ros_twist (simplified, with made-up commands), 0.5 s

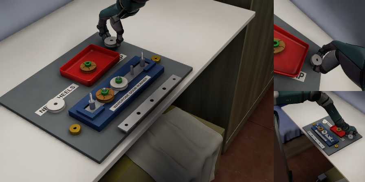R 242 -632 39, 1 -4 -100, 26 -97 4, 39, tips 15 21 124, 24 75 125, 7 75 124. Base. Camera 600 249 639, -34 -68 -65, -88 47 -3

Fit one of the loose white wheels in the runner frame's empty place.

twist: {linear: {x: 0.002, y: 0.018, z: 0.034}, angular: {x: 0.00, y: 0.00, z: 0.01}}
gripper: {position: 0.024}
thumb: {thumb_x: 0.000, thumb_y: 0.000, thumb_z: 0.000}
index: {index_x: 0.000, index_y: 0.000, index_z: 0.000}
middle: {middle_x: 0.000, middle_y: 0.000, middle_z: 0.002}
cmd_vel: {linear: {x: 0.000, y: 0.000}, angular: {z: 0.000}}
